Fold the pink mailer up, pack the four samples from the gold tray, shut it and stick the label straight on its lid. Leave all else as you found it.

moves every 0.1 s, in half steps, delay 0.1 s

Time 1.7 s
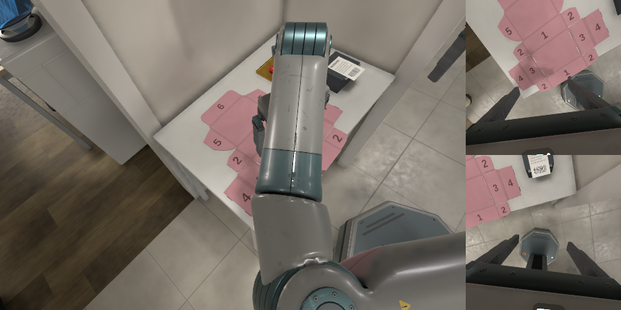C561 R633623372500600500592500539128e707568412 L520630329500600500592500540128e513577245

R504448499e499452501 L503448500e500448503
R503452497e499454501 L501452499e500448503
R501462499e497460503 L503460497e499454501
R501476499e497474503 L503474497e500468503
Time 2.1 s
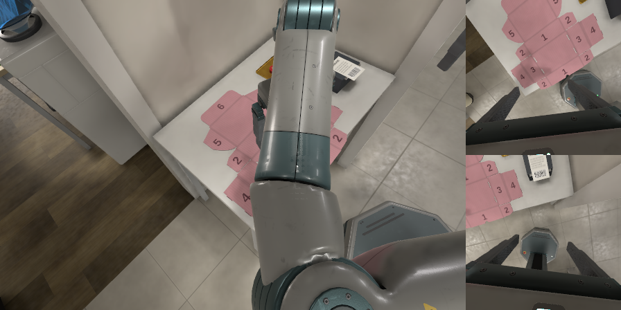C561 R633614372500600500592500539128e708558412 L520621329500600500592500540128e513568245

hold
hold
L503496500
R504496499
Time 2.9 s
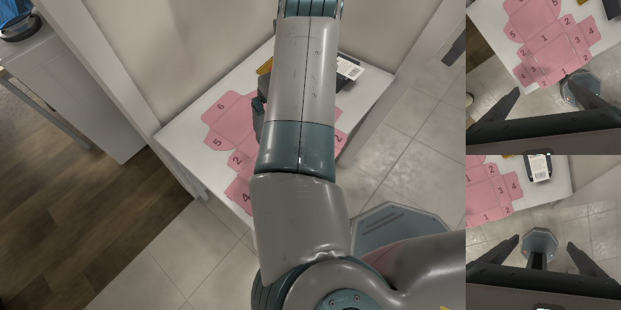C561 R634611372500600500592500539128e708555412 L520618329500600500592500540128e513564245

B497511497
B495518495
B493524494
B491530493
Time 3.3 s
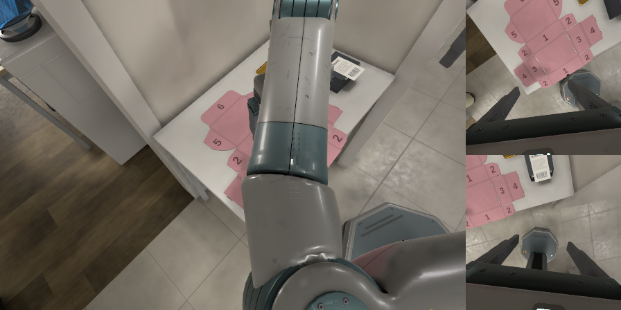C561 R631612370500600500592500539128e705555409 L518618328500600500592500539128e509564244

B490535492
B489540490
B487545489
B486550488
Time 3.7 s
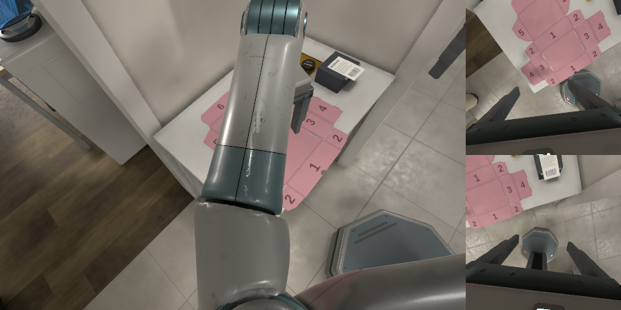C561 R621611361500600500593500536128e696555399 L507618322500600500593500537128e496564238

B485554487
B484557485
B483560485
B483563485
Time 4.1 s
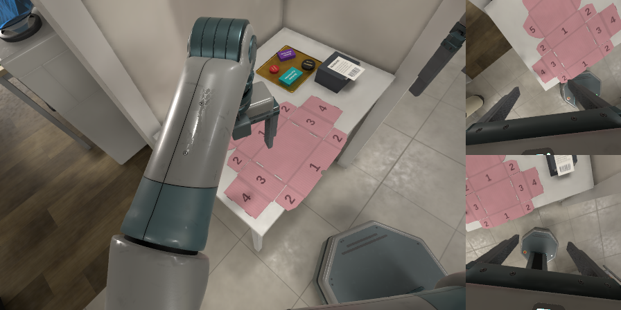C561 R608611350500600500594500533128e683555383 L492618314500600500594500533128e476564230

B482565484
B482567483
B482568483
B481568483
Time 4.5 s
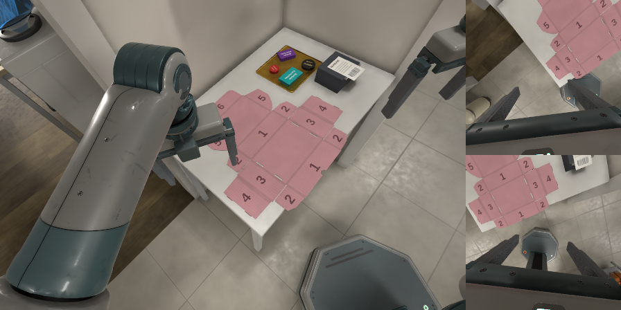C561 R587611334500600500596500528128e665555365 L469618305500600500596500528128e451564222

B481567483
B482567484
B482565484
B482563484
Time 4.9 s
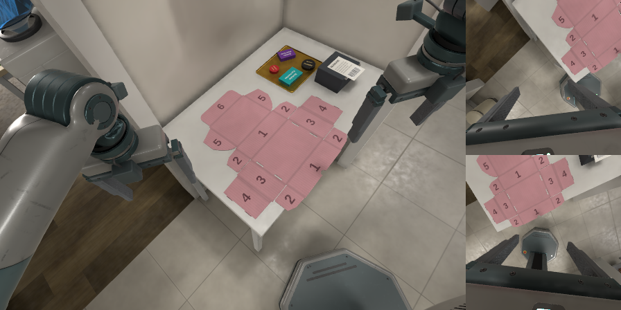C561 R566611319500600500597500523128e646555346 L447618296500600500597500523128e425564215

B483561485
B484558486
B485554487
B486550488
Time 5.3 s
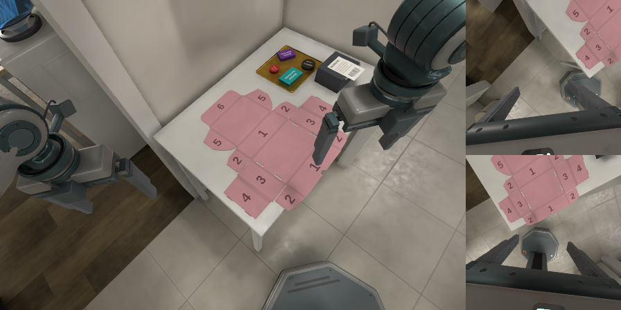C561 R546611307500600500598500518128e628555330 L426618290500600500598500519128e401564210

B488545489
B489540490
B490535491
B491530492
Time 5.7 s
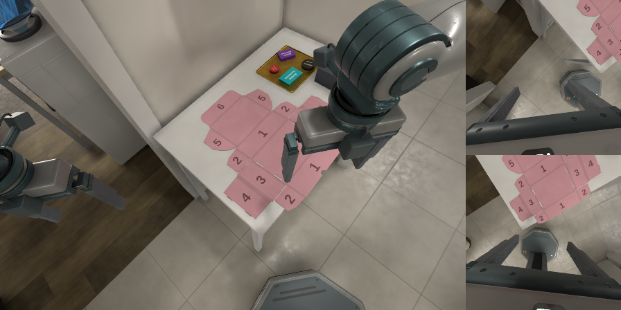C561 R533611300500600500599500515128e613555319 L412618286500600500599500516128e382564207

B493524494
B495518496
B497512497
B498506498
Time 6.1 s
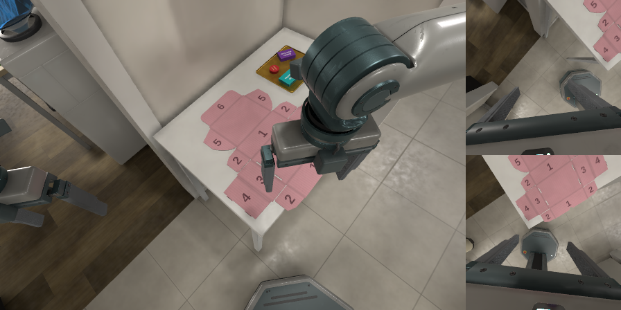C561 R523611294500600500599500513128e605555313 L402618283500600500599500513128e372564205

hold
hold
hold
hold
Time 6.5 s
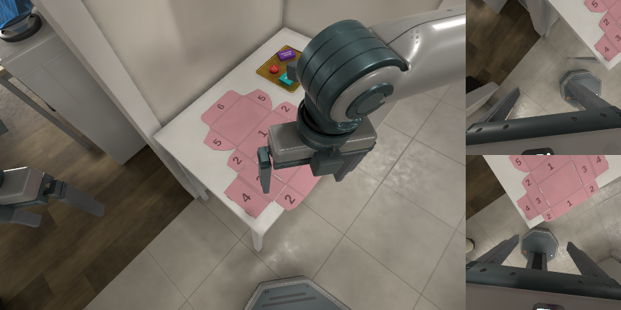C561 R522611294500600500599500513128e604555312 L402618283500600500599500513128e371564205

hold
hold
hold
hold
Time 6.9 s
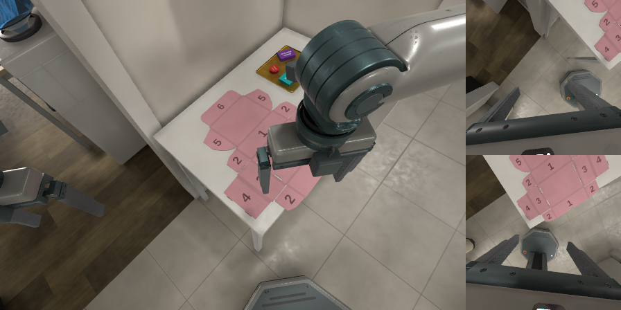C561 R522611294500600500599500513128e604555312 L401618283500600500599500513128e371564205

hold
R500500500
R496500501501496501500
R491502505503494506500
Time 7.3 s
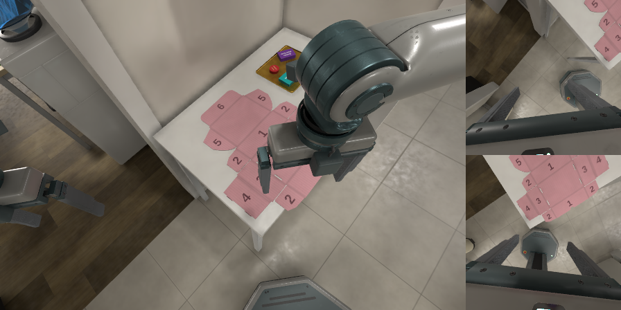C561 R522612294500600500599500513128e604555312 L401618283500600500599500513128e371564205

R486502508505490509500e503502500
R481504512507486510500e503500500
R477506516510482513500e501498499
R468506522511480514500e503500500
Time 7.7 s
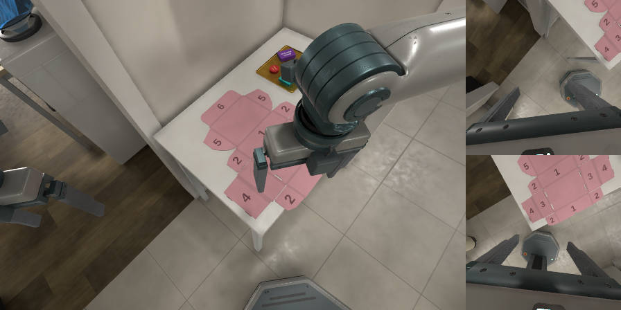C561 R519612296495600503598504520128e604555312 L401618283500600500599500513128e371564205

R464506526514476517500e503504500
R459504530516472517500e504506502
R455504531521466519500e504506502
R449502534523462522500e504508502
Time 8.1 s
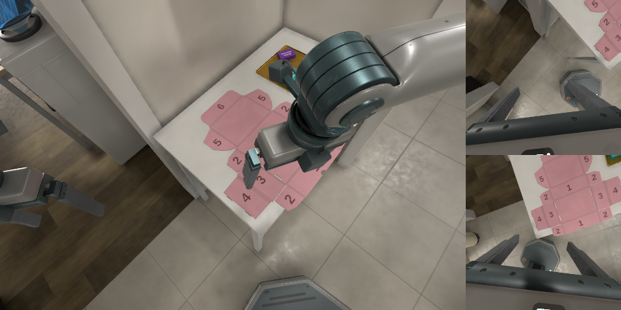C561 R511614301484598510593512536128e605555312 L401618283500600500599500513128e371564205

R447498537528458523500e506506500
R442494538532454522500e507508502
R439488538535450522500e508504500
R435484536540446522500e506506500
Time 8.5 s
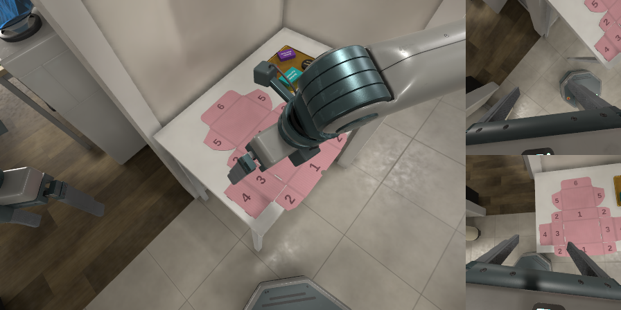C561 R501614308467592520577514562128e606556312 L401618283500600500599500513128e371564205

R435478533545444521500e508506500
R434472529550440521500e508506500
R436466525555438520500e508506500
R436462516562434519500e513510502
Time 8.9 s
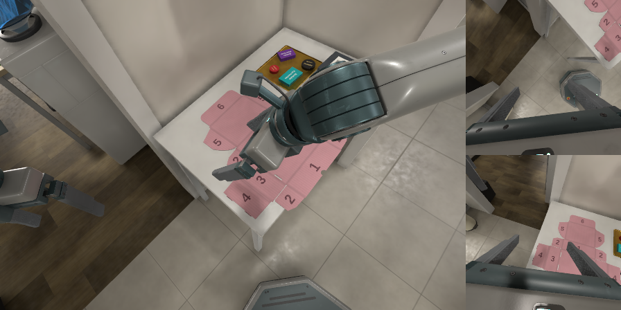C561 R489610314447580528549501587128e607556312 L401618283500600500599500513128e371564205

R439458508566432518500e511508500
R441454498570430516500e511510500
R444452487575428515500e511510500
R448452474582428514500e510512502
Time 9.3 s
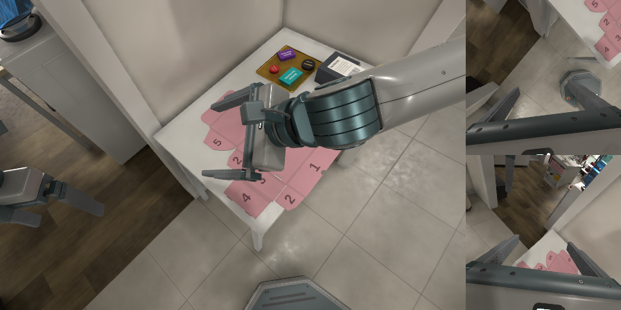C561 R477603316427561530510466593128e609557312 L401618283500600500599500513128e371564205

R455454460584428514500
R463458447590428514500
R472462433593426514500
R481466424597426516500
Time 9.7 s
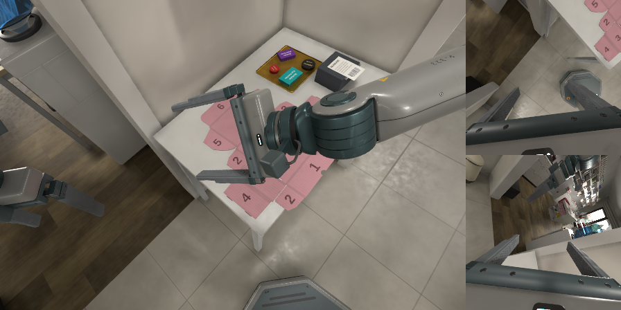C561 R469595309411540520478422559128e611558312 L401618283500600500599500513128e371564205

R491462418600426519500
R501458419604428523500
R514458424607432526500
R526468429608434527500
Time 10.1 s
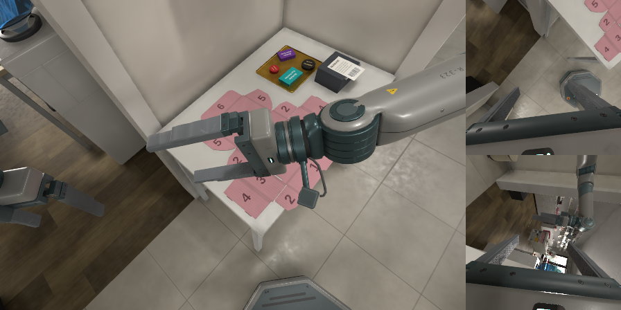C561 R467588295403523497477403489128e614558312 L401618283500600500599500513128e371564205

R537486432607436526500
R549508435607436523500
R560530438606436519500
R567550445603436516500
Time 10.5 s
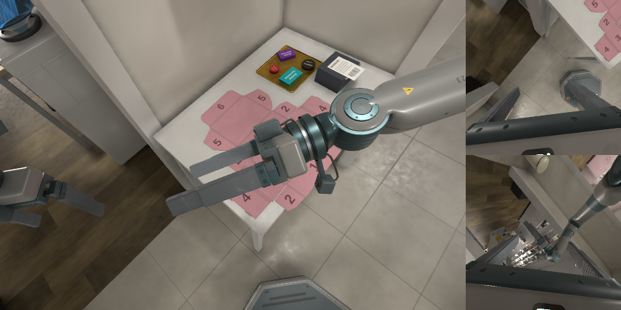C561 R473587283406519471509433427128e620559311 L401618283500600500599500513128e371564205

R575566457600436513500
R583580471597438510500
R590592484595438507500
R595600501590438503500
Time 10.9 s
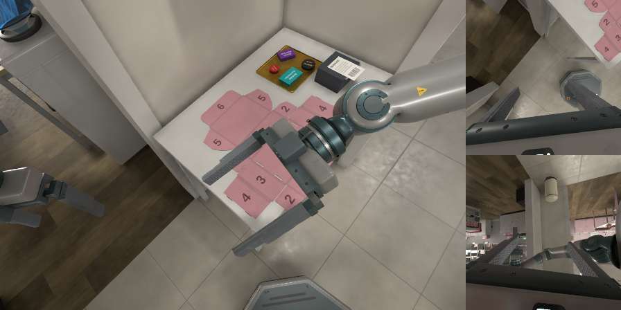C561 R485597276417533455541482411128e625560310 L401618283500600500599500513128e371564205

R599602517585438497500
R601602531581440493500
R602598544575440490500e514500495
R604592556570442487500e514502495
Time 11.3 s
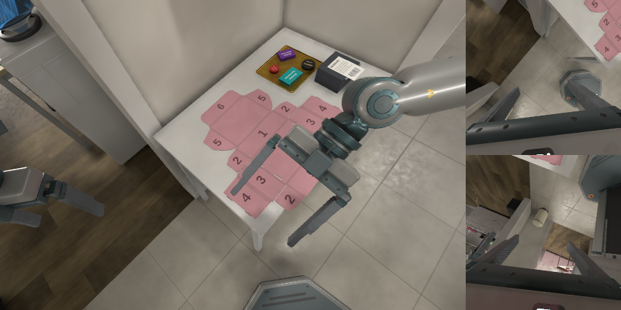C561 R504618280438563453575529441128e629560308 L401618283500600500599500513128e371564205

R604584564564446484500e513506496
R603574571560450482500e514500495
R600564574554452479500e510498496
R595554575549456479500e507498496
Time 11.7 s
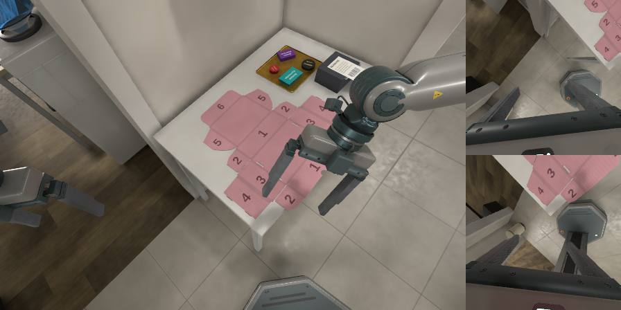C561 R523633292459584464591537483128e633561307 L401618283500600500599500513128e371564205

R593544575543460476500e507496496
R587534572539464477500e507498496
R581526566533468477500e510498496
R573520560529472478500e506500497
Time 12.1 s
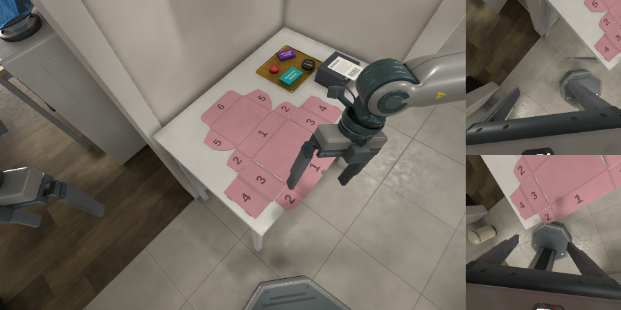C561 R537641304477595479596526513128e636560306 L401618283500600500599500513128e371564205

R566514556525476480500e504500499
R558508550523478481500e504500499
R550504541517482484500e504500499
R541504532515486486500e500502500
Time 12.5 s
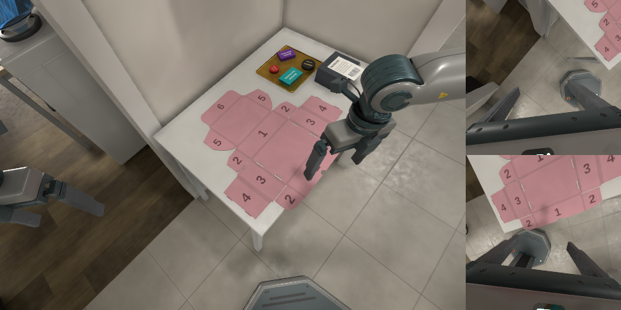C561 R550644316493600493594509533128e637560305 L401618283500600500599500513128e371564205

R532502525512490489500e500502500
R524500516507494493500
R514498509504496496500
hold
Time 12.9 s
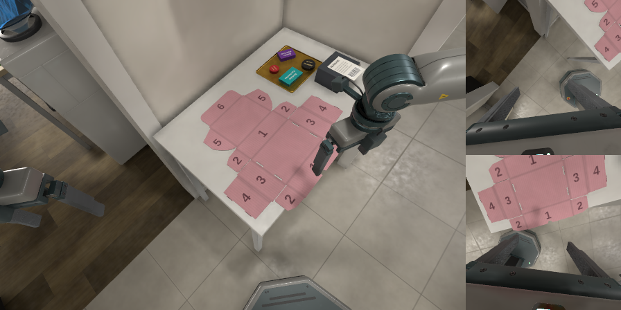C561 R556645320499600499592501539128e638561305 L401618283500600500599500513128e371564205

hold
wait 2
R503500497
R504498496
hold
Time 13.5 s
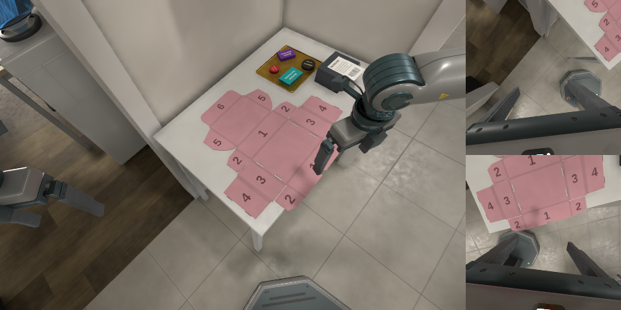C561 R556644321500600500592500540128e638560305 L401618283500600500599500513128e371564205

hold
R502498496
hold
hold
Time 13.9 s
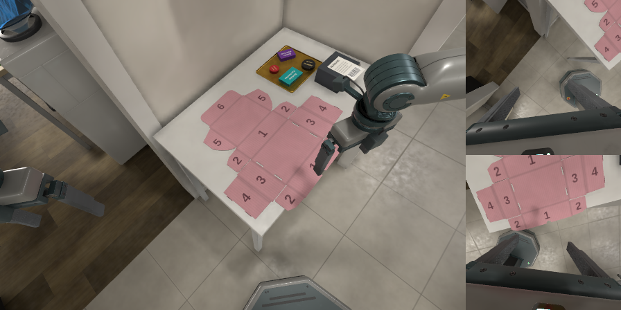C561 R556644320500600500592500540128e638560305 L401618283500600500599500513128e371564205

hold
L503498500
L503498506503500503500
L502496514507502504500
L502494526511504506500
L505492537515506508500
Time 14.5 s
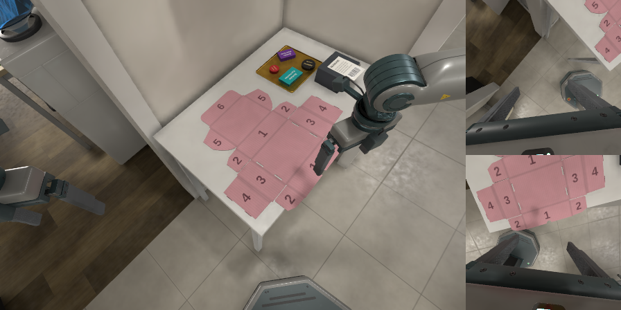C561 R556644320500600500592500540128e638560305 L401618284499600501599501513128e371564205

L506490550520506509500e505480514
L508488561525508512500e508474517
L509482571528510515500e508472520
L513476581532514517500e509472522
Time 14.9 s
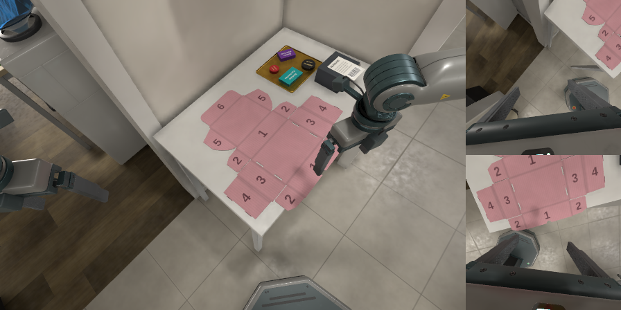C561 R556644320500600500592500540128e638560305 L402617293494599513599505509128e372561207

L520468591536518518500e511472526
L528462597540524520500e513468526
L539452603543528520500e515466527
L551444606546532520500e516464529
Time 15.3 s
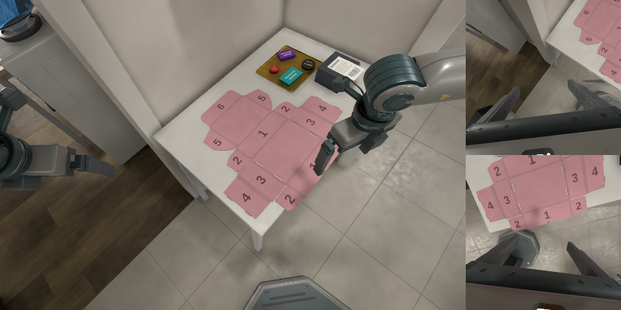C561 R556644320500600500592500540128e638560305 L404612309486593534599515501128e374556211

L566438608547538521500e517464530
L580434606549546523500e519464532
L597432601547552524500e520464533
L612434593546560525500e521468537
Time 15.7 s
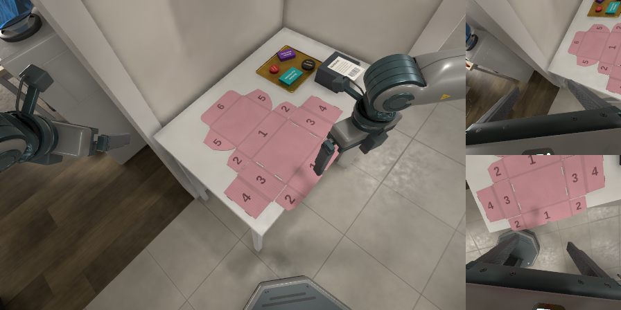C561 R556644320500600500592500540128e638560305 L415602329485577562594530485128e377549217

L628438583544566527500e521470537
L641446571544572530500e523476542
L651452558543578534500e524480546
L658460549544584541500e525486553
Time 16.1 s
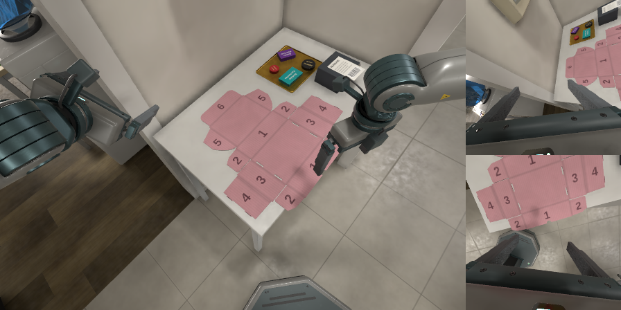C561 R556644320500600500592500540128e638560305 L436591345503556583576552462128e381543223

L661466540545588548500e526492560
L663474528549590555500e528500567
L665476518555592561500
L663482506562596566500
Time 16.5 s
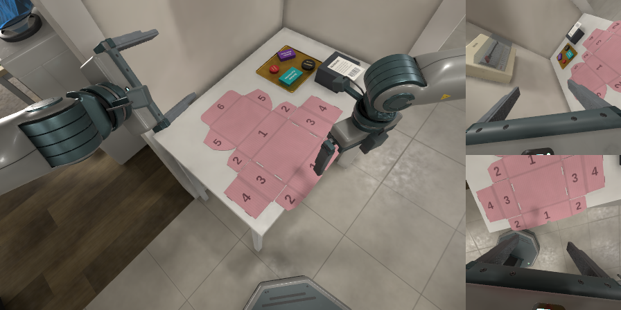C561 R556644320500600500592500540128e638560305 L465585353535539585532581451128e386540233

L661486496567598569500
L655496483573598572500
L646508475576598572500
L631524464577598570500
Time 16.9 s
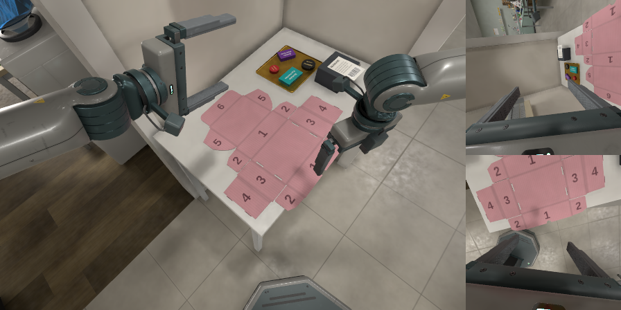C561 R556644320500600500592500540128e638560305 L493583354568530568472595486128e393540247

L614544458576596569500
R501498499 L595562455573594566500
L575576454570592563500
L554588458566590559500
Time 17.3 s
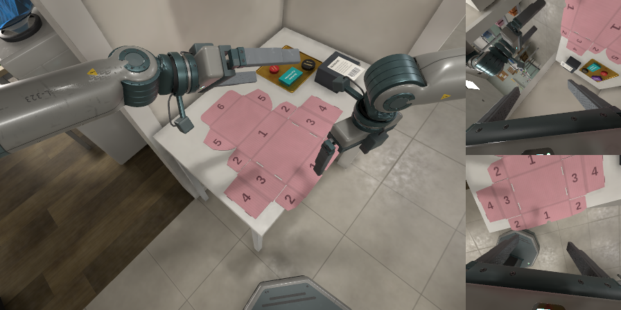C561 R556644320500600500592500540128e638560305 L515590347585540536447566553128e403542261

L532596464559588557500e559536571
L514598471554586554500e557540567
L498596480549582552500e559538563
L486594488544578549500e559536557
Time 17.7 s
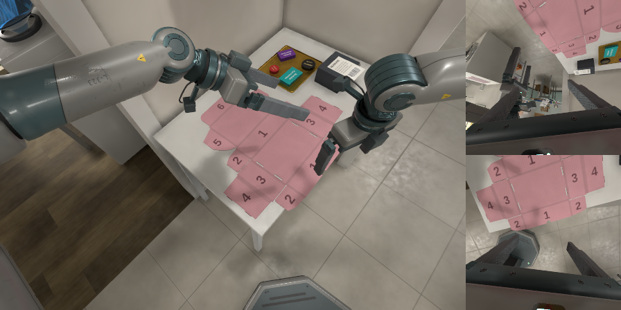C561 R556644320500600500592500540128e638560305 L522607341579561508474520595128e413547273

L478588494538572546500e558536553
L470580501533568543500e557536548
L466572505527562540500e555532544
L463562510523556539500e551534540
